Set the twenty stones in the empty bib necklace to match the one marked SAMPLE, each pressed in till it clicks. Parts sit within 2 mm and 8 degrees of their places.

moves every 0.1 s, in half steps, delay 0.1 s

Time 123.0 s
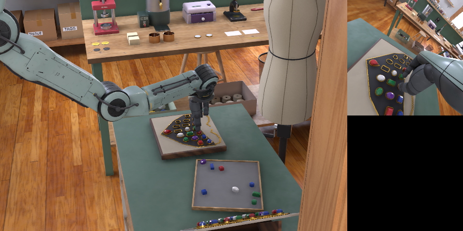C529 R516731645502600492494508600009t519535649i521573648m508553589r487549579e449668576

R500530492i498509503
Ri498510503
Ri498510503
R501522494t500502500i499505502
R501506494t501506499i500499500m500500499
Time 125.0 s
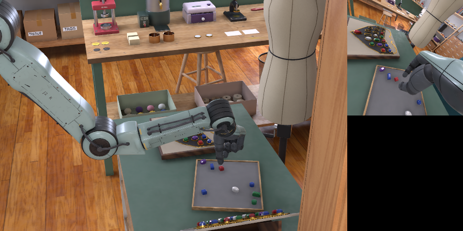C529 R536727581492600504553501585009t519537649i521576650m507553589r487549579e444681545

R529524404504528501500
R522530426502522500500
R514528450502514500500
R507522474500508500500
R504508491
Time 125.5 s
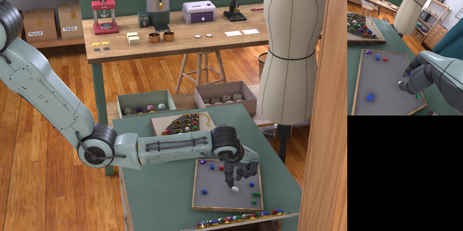C529 R542734561492599510570499572009t519537649i521576650m507553589r487549579e444681536

hold
hold
hold
R500508502
R500518502500498500500
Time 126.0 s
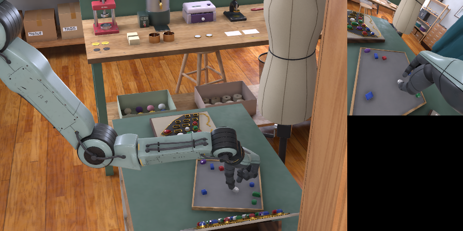C529 R542734560492599509570499571009t519537649i521576650m507553589r487549579e444681535

R500520502
R500520500
R500516500
R500512500
R500506500
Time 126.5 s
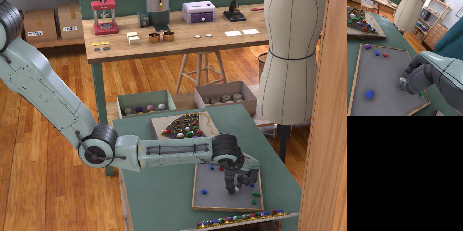C529 R542739561492599509569499572009t519537649i521576650m507553589r487549579e444681535

R500504500
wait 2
Rt500504500i500497500
Rt499505500i500496500
Ri500496500
Rt500503499i500499500
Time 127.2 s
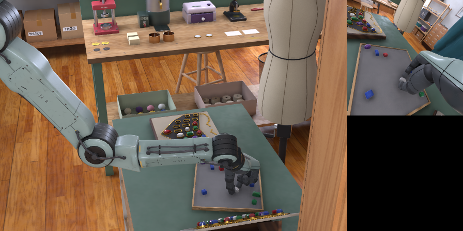C529 R543739560492599509569499572006t520538649i521574650m507553589r487549579e444681535

Rt500504499i500498500m500500498r500500498
Rt500504499i500497499m501500497r500500497
Rm501500496r500500497
R500498500r500500498
R500494500r500500498
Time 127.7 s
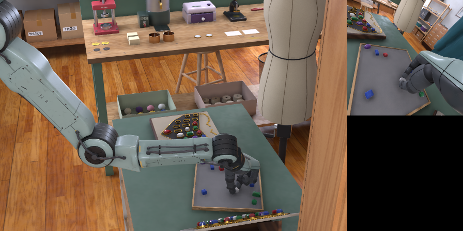C529 R543739560492599509569499572003t520540649i521571650m508553586r487549577e444681535

R500492500m500500499
R498492500
hold
hold
hold
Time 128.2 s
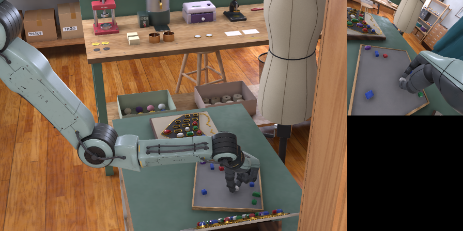C529 R542738560492599509569499572002t519541649i521571650m508553585r487549575e444681535

R502488500
R499478504500498500500
R487476527500492500500
R474484554500486500500
R462492583500480500500
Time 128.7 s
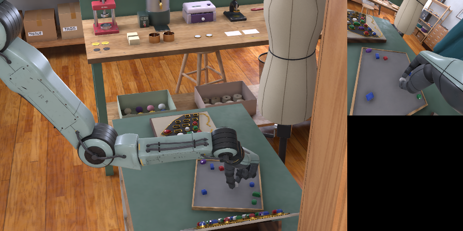C529 R541734563492599509567499574002t519541649i521571650m508553585r487549575e443681536

R452498602500474500500
R447500611500472500500
R449498611500472502500
R447490609502472502500
R449480609502472500500
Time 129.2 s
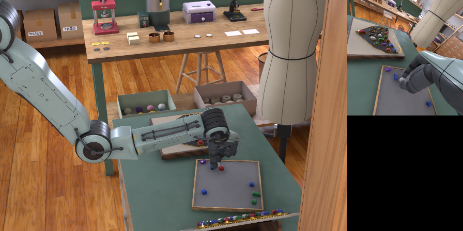C529 R529733590490599506548499588002t519541649i521571650m508553585r487549575e439684546

R449482609500472500500
R449484611500472502500
R449492611502472502500
R447498611502470502500
R447500611502472502500
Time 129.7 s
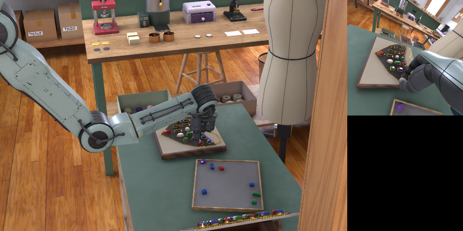C529 R514729620489599503523499597002t519541649i521571650m508553585r487549575e438682558

R449498609502472500500
R452498602502474500500t501504499i500499500
R457500589502478500500
R471506565502484500500
R482510541502490502500
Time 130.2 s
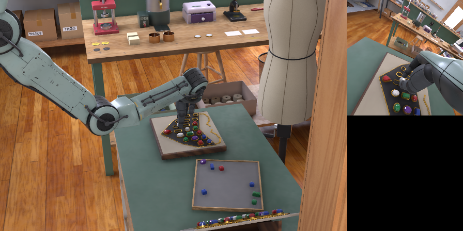C529 R500729648488599500497499600002t519541648i521572650m508553585r487549575e440677572

R491508518t501502500i501497499
hold
R500498500500500500500
hold
R500502500
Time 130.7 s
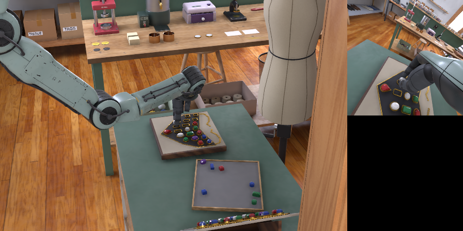C529 R498731654487599500493499600002t520541649i522572650m508553585r487549575e441675575

R502510498500494500500
R501516496502490500500
R502514498
R502510498500498500500
R500506500
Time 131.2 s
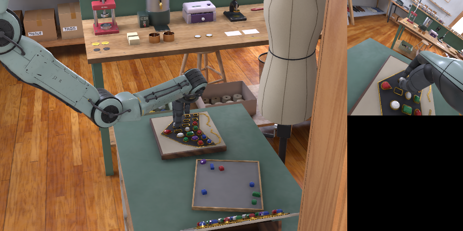C529 R498733654487599501488498599002t520541649i522572650m508553585r487549575e442674576

R500506500
hold
hold
hold
hold
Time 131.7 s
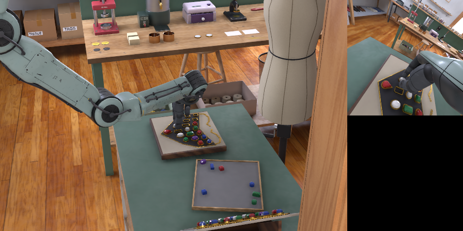C529 R498734654487599500488498599002t520541649i522572650m508553585r487549575e443673576

Rt500502500i500499500
R500502500t499500500i500499500
Rt500499500i500501500
R500498500
R500492500t500499500i500502500
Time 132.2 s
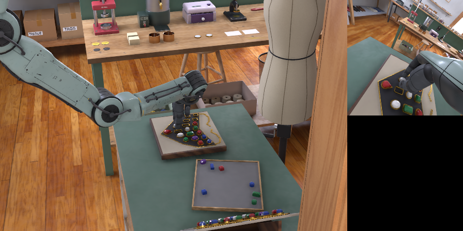C529 R498734654487599500488498599003t520540649i522573650m508553585r487549575e443673576

R500488500t500498500
R500482500t500494500i499505500m500500501r500500501
R499478496497500496500i499504500m500500502r500500503
R499482484489498484500m500500503r500500504
R498490472480498473500t500499500
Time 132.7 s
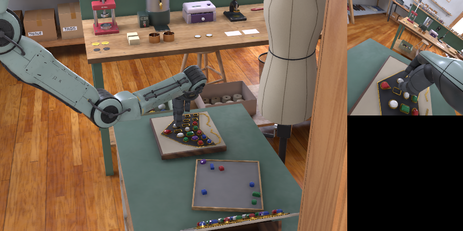C529 R498730653491600498488500599011t520535649i521577650m508553586r487549577e442674576

R498498480486498480500m499500502r500500502
R500508492m499500502
R502516500498500498500
R502520500
R500526498
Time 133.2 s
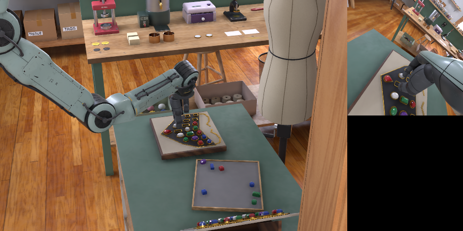C529 R499731649502600490487510599011t520534649i521576650m508553589r487549579e437678575

R500532498i499503501
R499532496
Ri498507502
Ri498508502
Ri498509503
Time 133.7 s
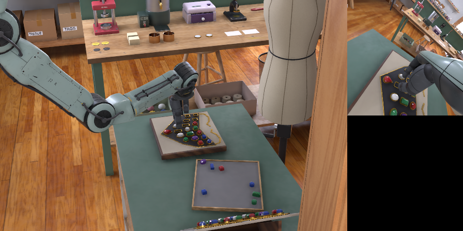C529 R498731650502600492487508599009t520534649i521572648m508553589r487549579e437677575

R501528494t500502499i499506502
R501514494i499505502
R501498494i499505502
R501482496i499504501
R503470493498504500500i499503501
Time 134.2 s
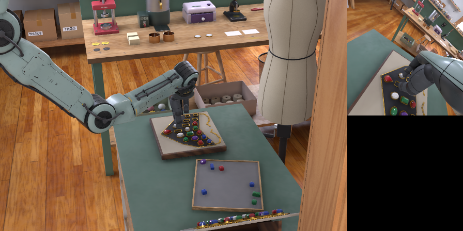C529 R499730649502600491487510599010t520536648i521577651m508553589r487549579e437678575

R515474472500522500500i500499500
R531488443500544502500
R545498413503564504500
R556502396505578503500i500499499
R559502390505584503500
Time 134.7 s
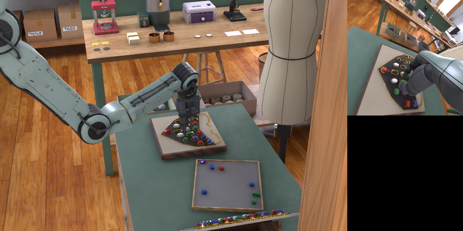C529 R506726634497600492526508596009t520536648i521577651m508553589r487549579e434682567

R559500388504586501500
R559500388504586499500
R559502388504586499500
R559502388502586498500
R557502388502586498500
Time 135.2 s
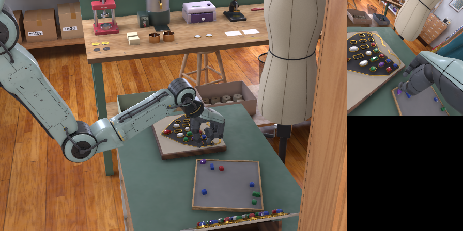C529 R523726604493600503588505547009t520536648i521576650m508553589r487549579e426689554

R557500388503586495500
R557500390501586496500
R555502391501588496500
R555502391499588494500
R555506391499586494500
